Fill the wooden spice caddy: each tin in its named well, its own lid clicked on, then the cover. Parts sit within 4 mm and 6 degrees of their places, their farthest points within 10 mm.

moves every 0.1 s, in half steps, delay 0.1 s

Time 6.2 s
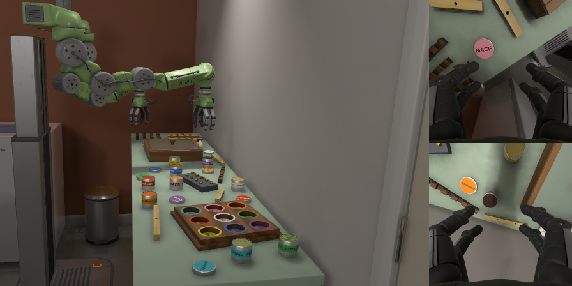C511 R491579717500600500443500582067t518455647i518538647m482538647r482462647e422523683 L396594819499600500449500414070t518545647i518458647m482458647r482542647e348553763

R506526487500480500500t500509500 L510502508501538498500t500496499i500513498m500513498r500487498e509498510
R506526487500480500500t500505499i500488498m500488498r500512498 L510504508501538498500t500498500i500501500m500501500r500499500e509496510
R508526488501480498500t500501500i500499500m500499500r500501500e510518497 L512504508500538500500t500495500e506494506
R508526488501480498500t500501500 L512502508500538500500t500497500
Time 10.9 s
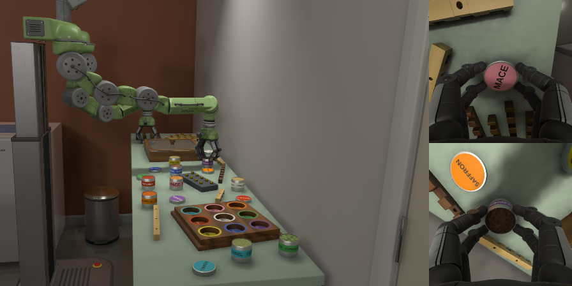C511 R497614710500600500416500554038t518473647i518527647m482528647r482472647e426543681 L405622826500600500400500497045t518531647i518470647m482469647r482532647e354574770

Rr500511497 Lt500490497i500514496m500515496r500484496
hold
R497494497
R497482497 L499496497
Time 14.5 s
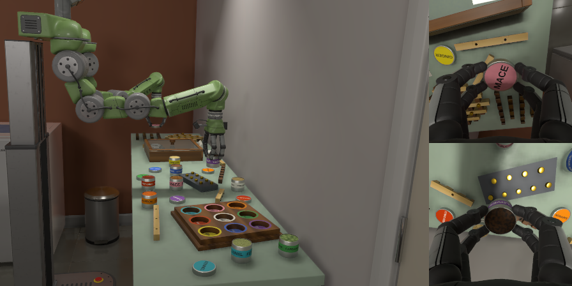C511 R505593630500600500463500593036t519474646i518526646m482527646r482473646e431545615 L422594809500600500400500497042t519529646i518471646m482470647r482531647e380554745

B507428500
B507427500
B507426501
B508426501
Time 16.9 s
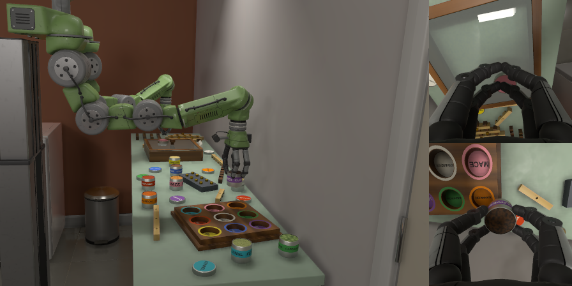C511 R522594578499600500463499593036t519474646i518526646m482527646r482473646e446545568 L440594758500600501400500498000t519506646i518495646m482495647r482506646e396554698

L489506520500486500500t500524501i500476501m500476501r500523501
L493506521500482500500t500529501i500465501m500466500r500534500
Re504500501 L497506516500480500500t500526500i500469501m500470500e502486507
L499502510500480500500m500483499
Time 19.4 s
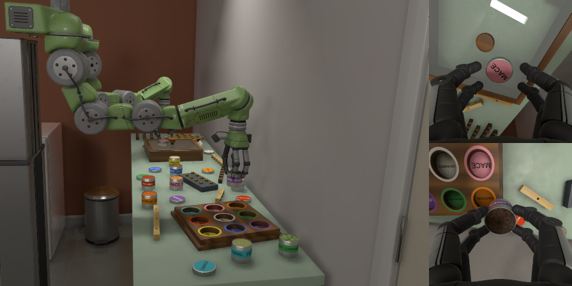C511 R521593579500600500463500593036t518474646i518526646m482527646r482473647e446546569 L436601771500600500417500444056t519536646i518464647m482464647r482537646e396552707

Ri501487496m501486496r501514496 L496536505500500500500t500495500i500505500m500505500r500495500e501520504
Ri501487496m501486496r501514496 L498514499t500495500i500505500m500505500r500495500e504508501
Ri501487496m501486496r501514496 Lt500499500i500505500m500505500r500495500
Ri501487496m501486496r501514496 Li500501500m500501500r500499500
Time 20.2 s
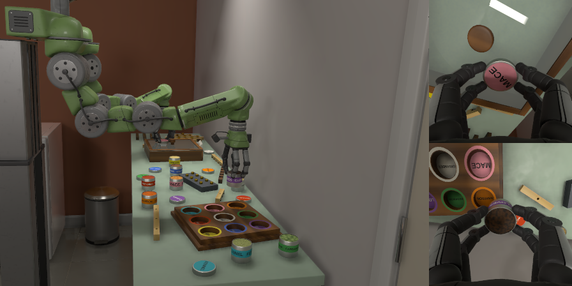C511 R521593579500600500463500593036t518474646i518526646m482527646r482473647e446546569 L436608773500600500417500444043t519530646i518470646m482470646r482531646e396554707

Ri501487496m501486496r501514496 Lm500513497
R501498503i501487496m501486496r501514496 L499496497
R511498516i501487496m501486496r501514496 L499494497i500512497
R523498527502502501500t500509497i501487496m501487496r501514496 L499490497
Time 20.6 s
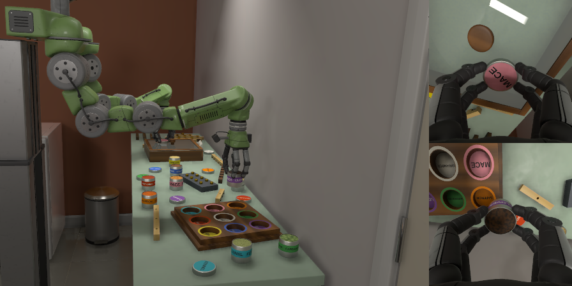C511 R522593581500600500463500593036t518474646i518526646m482527646r482473647e447546569 L436607773500600500417500444042t519529646i518471646m482470646r482531646e396554707

R521498526i501487496m501487496r501514496 L499480497
R513498517i501487496m501487496r501514496 L499466497
Ri501487497m501487497r501514496 L499446497
R499498497 L498440493500504500500
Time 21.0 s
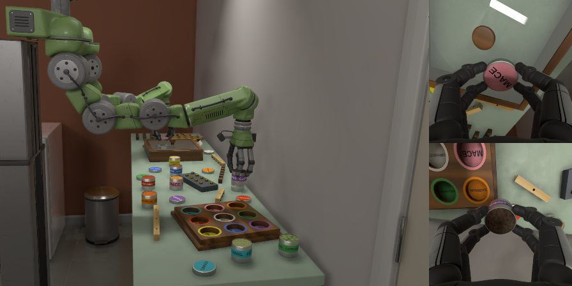C511 R526593585499600501464499593035t518474646i518526646m482527646r482473647e451544572 L436601773500600500417500444042t519529646i518471646m482470646r482531646e396551707

R497498495 L502454482500514500500
Ri501487496m501486496r501514496 L508476471500524500500
L510490465500530500500
L512494466499532502500
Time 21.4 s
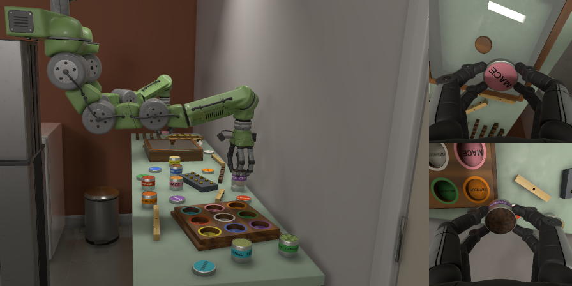C511 R526593585499600501464499593035t518474646i518526646m482527646r482474647e451544571 L438595768500600500410500457042t519529646i518471646m482470646r482531646e396549705

L510494465500532500500
L508494465500532500500
L508496463500530500500
L510496465500528500500
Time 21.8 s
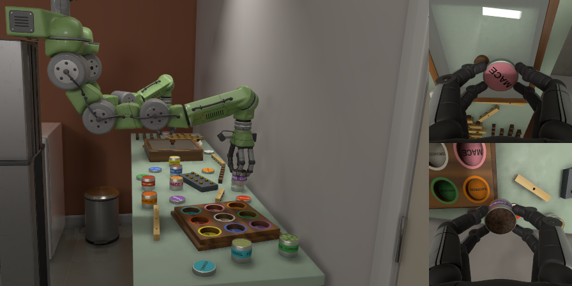C511 R526593585499600501464499593035t518474646i518526646m482527646r482474647e451544571 L440595761500600501402500478042t519529646i518471646m482470646r482531646e396551700

L507496473500524500500
L505496480497516501500
L501498490497508501500
hold
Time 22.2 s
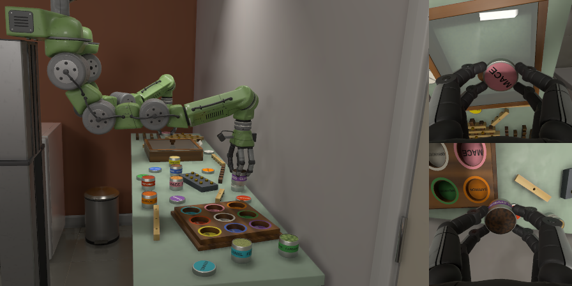C511 R526593585499600501464499593035t518474646i518526646m482527646r482474647e451544571 L442594757500600500400500491042t519529646i518471646m482470646r482531646e396551698

hold
R496498499
B500499500
B500492500
L499496497 B500479500
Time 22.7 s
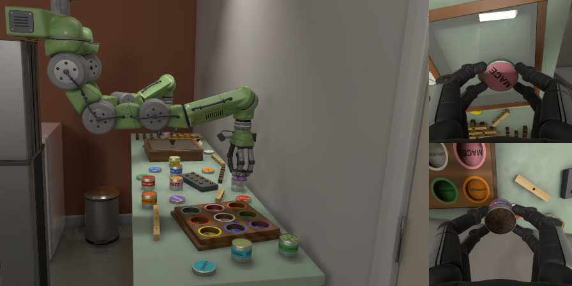C511 R526593585499600501464499593035t518474646i518526646m482527646r482474647e451544571 L441594757499600500400499491042t519529646i518471646m482470646r482531646e396551697

B500465500
L501492485503500499500 B500453500
B500444500
B500438501
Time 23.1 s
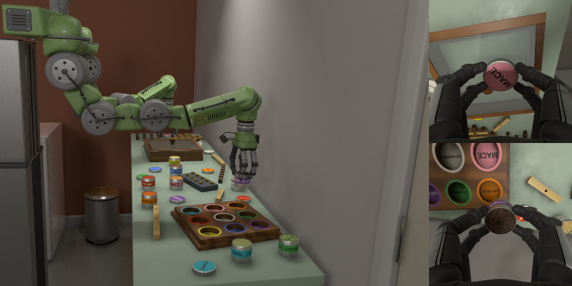C511 R529593570499600501464499593035t518474646i518526646m482527646r482474647e455544553 L445595743500600500400500491042t519529646i518471646m482470646r482531646e400552679

B500436501
B500437501
B500441500
L497500503 B500447500
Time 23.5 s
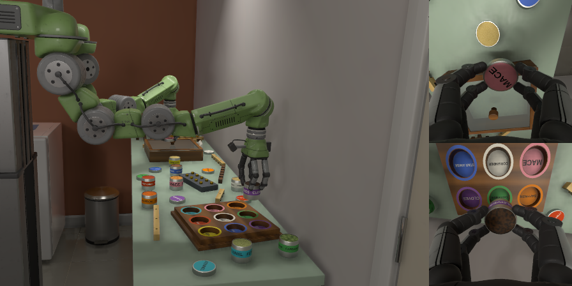C511 R535593544499600501463499593035t518474646i518526646m482527646r482474647e460544528 L450594716500600500400500491042t519529646i518471646m482470646r482531646e405552654

B500456500
Ri501487496m501486496r501514496 B500468500
Ri501487496m501486497r501514496 B500481500
Ri501487496m501486497r501514496
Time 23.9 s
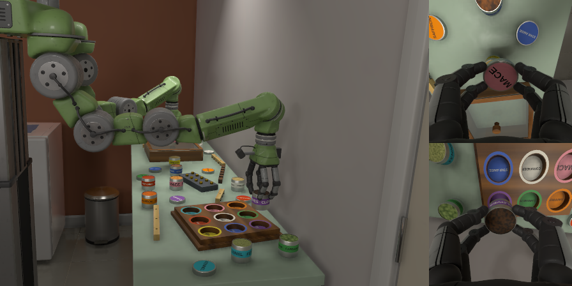C511 R539594527499600502463498593035t518474646i518526646m482527646r482474647e464544514 L454593699500600501400500491042t519529646i518471646m482470646r482531646e409552640

Ri501487496m501486496r501514496
Ri501487496m501486496r501514496
Ri501487496m501486496r501514496
Ri501487496m501486496r501514496
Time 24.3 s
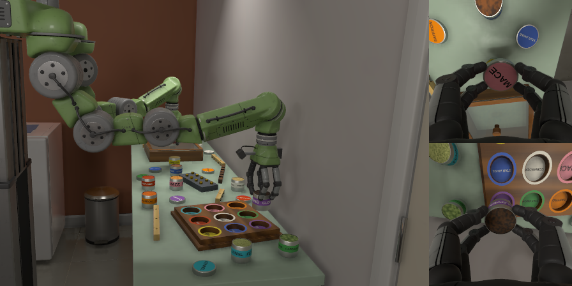C511 R538593528499600501463499593035t518474646i518526646m482527647r482474647e464544514 L454595701500600500400500490042t519529646i518471646m482470646r482531646e408552640

Ri501487496m501486496r501514496
Ri501487496m501486496r501514496
Ri501487496m501486496r501514496
Ri501487496m501486496r501514496
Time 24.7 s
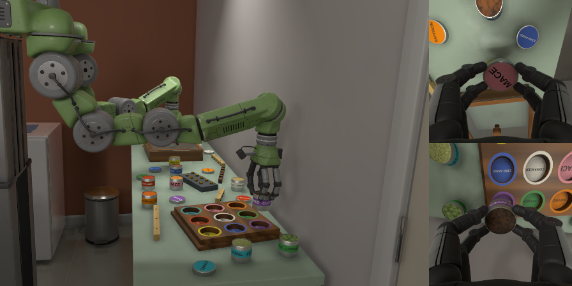C511 R539593527499600501463499593035t518474646i518526646m482527647r482474647e464544514 L454594699500600500400500491042t519529646i518471646m482470646r482531646e409552640

Ri501487496m501486496r501514496
Ri501487496m501486496r501514496
R498516506i501487496m501486496r501514496
R500540513i501487496m501486496r501514496
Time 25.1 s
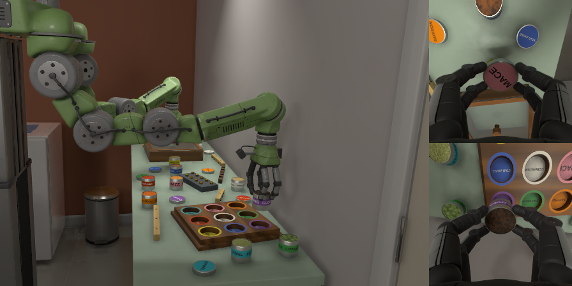C511 R539593528500600501463499593035t518474646i518526646m482527647r482474647e464545514 L454594700500600500400500491042t519529646i518471646m482470646r482531646e408551640

R500552513i501487496m501486496r501514496 Lt499491498i501512498m501512498r501487497
R498548506i501487496m501486496r501514496
R497540501i501487496m501486496r501514496 Li501512498m501513497r501487497
R496536499i501487496m501486496r501514496
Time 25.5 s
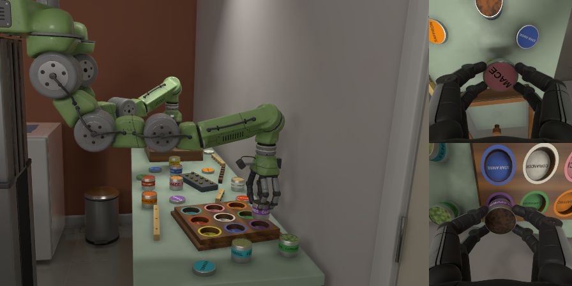C511 R539604530499600501463499593035t518474646i518526646m482527647r482474647e464550515 L454594700500600500400500491043t518529646i518471647m482470647r482530646e408552640

R497528497i501487496m501486496r501514496
R497524497i501487496m501486496r501514496
R497518497i501487497m501487497r501514496
R496514499t499508498i501487497m501487497r501514496
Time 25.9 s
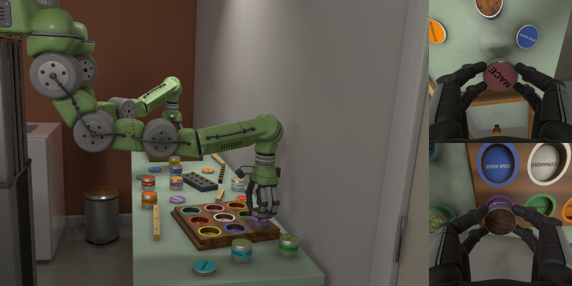C511 R539610530499600501463499593035t519475646i518525646m482526646r482474647e463553515 L454594700500600500400500491042t518529646i518471647m482470646r482530646e408552640

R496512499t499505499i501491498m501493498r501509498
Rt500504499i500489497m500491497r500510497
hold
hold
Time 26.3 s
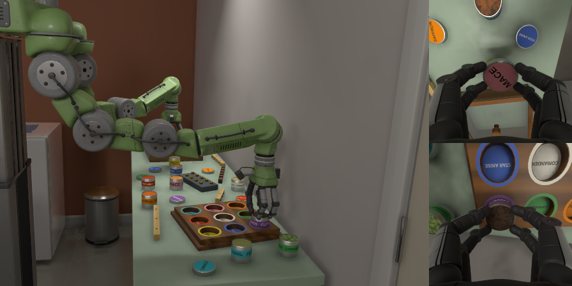C511 R539609530500600501463499593030t519478645i518524646m482523646r482476646e463553515 L453594700500600500400500491042t518529646i518471647m482470646r482530646e409552640

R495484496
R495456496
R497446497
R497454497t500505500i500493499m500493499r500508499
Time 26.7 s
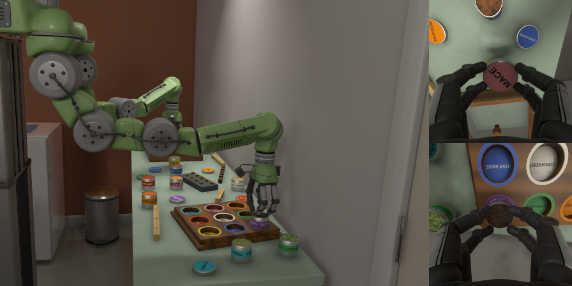C511 R539604530500600501463499593017t519482644i518515643m482515643r482484643e463550515 L454594700500600500400500491042t518529646i518471647m482470646r482530646e409552640

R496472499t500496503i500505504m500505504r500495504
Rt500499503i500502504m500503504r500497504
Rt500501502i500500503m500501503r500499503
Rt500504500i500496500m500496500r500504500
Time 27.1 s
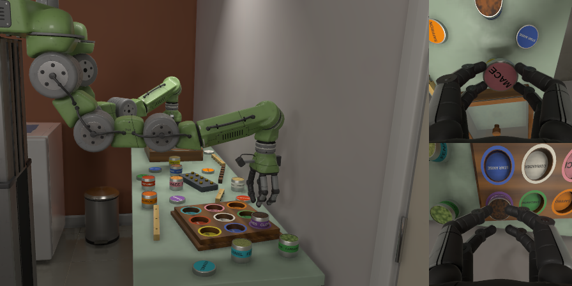C511 R539600530500600501463499593019t519481647i518516647m482517647r482483647e464548515 L454594700500600500400500491042t518529646i518471647m482470646r482530646e408551640

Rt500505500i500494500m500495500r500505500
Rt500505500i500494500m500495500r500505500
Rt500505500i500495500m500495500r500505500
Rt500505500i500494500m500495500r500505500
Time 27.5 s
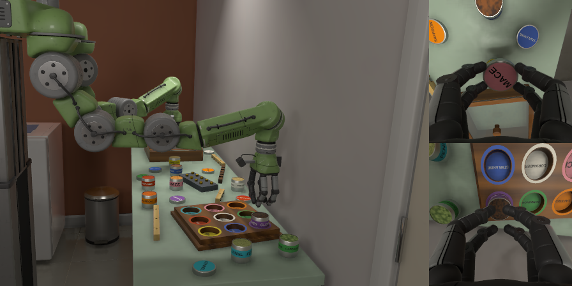C511 R539600530499600501463499593006t519487647i518509647m482511647r482489647e464548515 L454594700500600500400500491042t518529646i518471647m482470646r482530646e408551640

Rt500503500i500498500m500498500r500502500
R481500519t500494500i500509500m500508500r500492500
R456500555t500487500i500516500m500514500r500486500
R435502579500502500500t500483500i500520500m500518500r500482500
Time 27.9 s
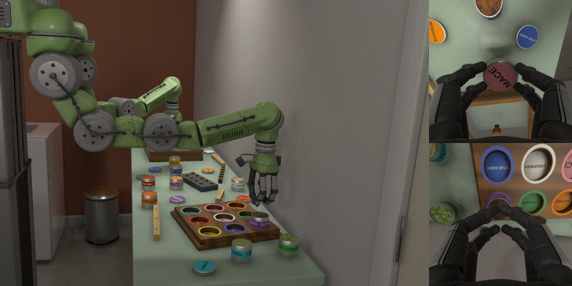C511 R537600533499600501463499593008t519487647i518511647m482512647r482488647e461550517 L454594700500600500400500491042t518529646i518471647m482470646r482530646e408551640

R430502588t500482500i500520500m500519500r500481500
R431504586t500485500i500517500m500516500r500484500
R433504585
R434506583
